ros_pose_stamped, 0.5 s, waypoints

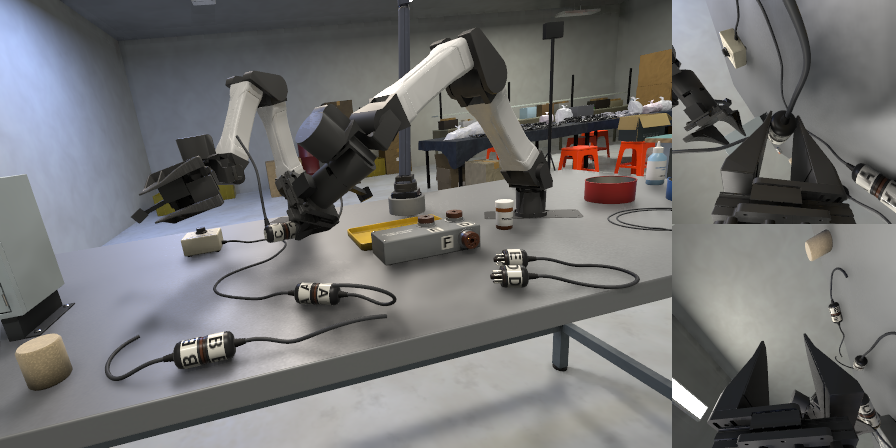R 537 -327 159, 89 46 -4, -15 19 -97, 50. L 422 -118 81, 4 -83 -56, 48 51 -72, 31. Camera 977 197 250, -89 -38 -26, -36 92 -12
right_pose: {position: {x: 0.5373, y: -0.3272, z: 0.1594}, orientation: {x: -0.568, y: 0.447, z: -0.287, w: 0.629}}
right_gripper: {position: 0.0498}
left_pose: {position: {x: 0.4215, y: -0.1177, z: 0.0811}, orientation: {x: 0.209, y: 0.857, z: -0.452, w: 0.133}}
left_gripper: {position: 0.0306}

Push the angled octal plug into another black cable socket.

right_pose: {position: {x: 0.5551, y: -0.3500, z: 0.1670}, orientation: {x: -0.531, y: 0.493, z: -0.298, w: 0.621}}
left_pose: {position: {x: 0.4316, y: -0.1226, z: 0.0665}, orientation: {x: 0.261, y: 0.900, z: -0.280, w: 0.210}}
left_gripper: {position: 0.0208}
